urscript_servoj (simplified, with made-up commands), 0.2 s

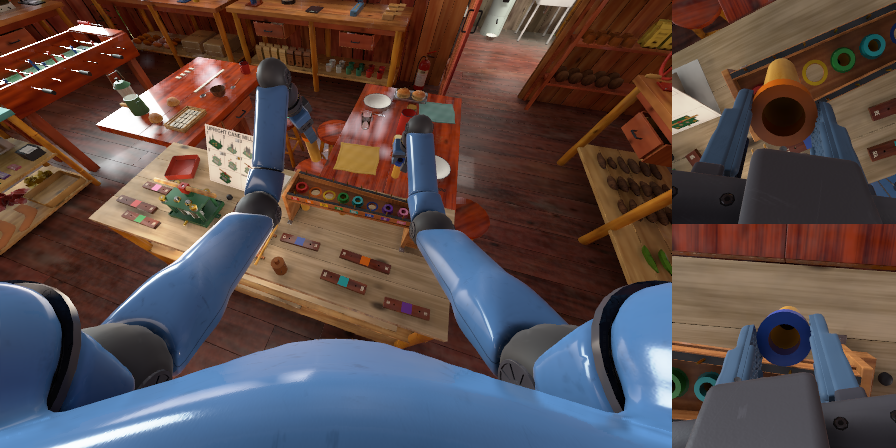R joints 3 48 59 -1 -82 1, 782 -256 1140, 42 -4 -90, -7 -100 1, 40. L joints -7 56 72 11 -105 -42, 747 88 1287, 35 -23 -91, -79 -60 -15, 47. Torso joints 832. Base. Head 0 57. Camera 97 -8 1744, 54 0 -84, 0 -100 0
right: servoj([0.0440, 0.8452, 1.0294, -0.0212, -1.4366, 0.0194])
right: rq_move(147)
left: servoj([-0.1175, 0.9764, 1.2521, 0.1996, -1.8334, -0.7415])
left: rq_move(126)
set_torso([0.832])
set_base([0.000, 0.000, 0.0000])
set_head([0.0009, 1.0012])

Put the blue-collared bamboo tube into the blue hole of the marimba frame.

right: servoj([0.0440, 0.8475, 1.0236, -0.0217, -1.4337, 0.0195])
right: rq_move(173)
left: servoj([-0.1167, 0.9791, 1.2463, 0.2008, -1.8313, -0.7423])
left: rq_move(152)
set_base([0.017, 0.047, -0.0650])
